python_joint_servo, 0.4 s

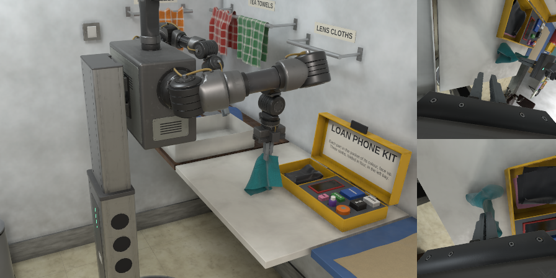R joints 100 14 -115 113 -65 1 -84, 448 -110 928, -1 1 -100, 100 2 -1, 2. L joints 96 56 -102 129 -47 8 -15, 420 181 1010, 1 -59 -81, 1 -81 59, 16. Torso joints 770. Base. Camera -403 -1389 1648, 39 83 -39, 90 -43 1
right.servo_j([1.751, 0.247, -2.006, 1.967, -1.137, 0.023, -1.473])
right.gripper.move(0.002)
left.servo_j([1.679, 0.975, -1.785, 2.243, -0.827, 0.145, -0.258])
left.gripper.move(0.016)
torso.move(0.770)
base.move(0.000, 0.000, 0.000)

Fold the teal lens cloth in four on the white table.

right.servo_j([1.831, 0.250, -1.946, 2.011, -1.184, 0.109, -1.355])
right.gripper.move(0.005)
left.servo_j([1.631, 1.019, -1.776, 2.237, -0.755, 0.156, -0.443])
left.gripper.move(0.058)
